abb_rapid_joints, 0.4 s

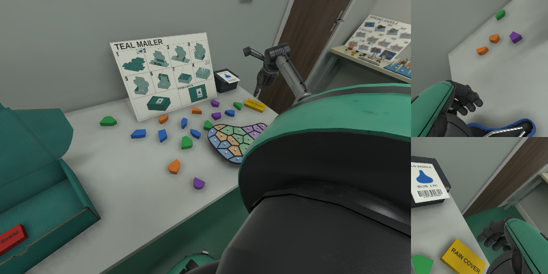R joints 3 60 34 72 31 -74 39, 374 -765 113, 4 3 -100, 32 -95 -2, 71, tips 15 4 124, 21 90 125, 4 90 125, -13 91 121, -28 92 108. L joints 31 82 -26 81 97 -52 -23, 511 531 121, -1 0 -100, -98 22 1, 64, tips 15 -7 124, 21 -86 126, 4 -86 125, -12 -87 122, -27 -89 109. Torso joints 242. Base. Head -48 42. Camera 110 -62 515, 41 -55 -73, -74 -67 9
T_ROB_R: MoveAbsJ [3.4,59.6,33.8,72.2,30.8,-74.3,38.9], vmax, fine, tool0;
T_ROB_R: g_MoveTo 71.4;
T_ROB_R: Set_thumb [14.9,3.7,124.1];
T_ROB_R: Set_index [21.0,90.1,125.2];
T_ROB_R: Set_middle [3.8,90.2,125.0];
T_ROB_R: Set_ring [-12.8,90.7,121.5];
T_ROB_R: Set_little [-27.5,92.2,108.2];
T_ROB_L: MoveAbsJ [30.8,82.0,-26.4,81.0,97.0,-52.1,-23.0], vmax, fine, tool0;
T_ROB_L: g_MoveTo 64.2;
T_ROB_L: Set_thumb [14.8,-7.2,124.3];
T_ROB_L: Set_index [21.2,-86.4,125.7];
T_ROB_L: Set_middle [4.0,-86.5,125.5];
T_ROB_L: Set_ring [-12.3,-87.2,121.8];
T_ROB_L: Set_little [-27.1,-89.1,109.2];
Set_torso [242.5];
Set_base [0.0,0.0,0.0];
Set_head [-48.0,41.9];

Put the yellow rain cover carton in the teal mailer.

T_ROB_R: MoveAbsJ [12.5,59.7,21.4,59.9,25.0,-68.1,46.4], vmax, fine, tool0;
T_ROB_R: g_MoveTo 73.9;
T_ROB_R: Set_thumb [14.9,2.2,124.1];
T_ROB_R: Set_index [21.0,91.5,125.1];
T_ROB_R: Set_middle [3.8,91.6,125.0];
T_ROB_R: Set_ring [-12.7,92.2,121.4];
T_ROB_R: Set_little [-27.6,93.5,107.7];
T_ROB_L: MoveAbsJ [36.8,74.0,-28.0,64.7,97.7,-55.6,-37.6], vmax, fine, tool0;
T_ROB_L: g_MoveTo 66.1;
T_ROB_L: Set_thumb [14.8,-6.2,124.3];
T_ROB_L: Set_index [21.2,-87.4,125.7];
T_ROB_L: Set_middle [4.0,-87.4,125.5];
T_ROB_L: Set_ring [-12.3,-88.1,121.8];
T_ROB_L: Set_little [-27.1,-90.0,109.3];
Set_base [-0.1,0.0,0.0];
